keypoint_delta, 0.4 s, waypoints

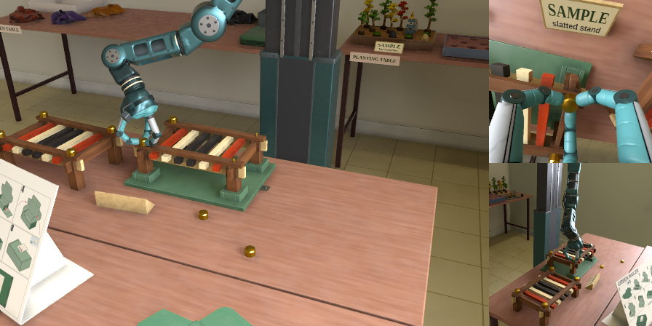R -286 601 1240, 1 100 0, -78 0 63, 21, tips 0 -20 136, 16 9 135, -17 10 136. Base. Camera 1466, 0 47 88, 100 0 0

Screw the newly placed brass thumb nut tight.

R502501501467501500529500500t500504498i495497497m507496496 B500500500
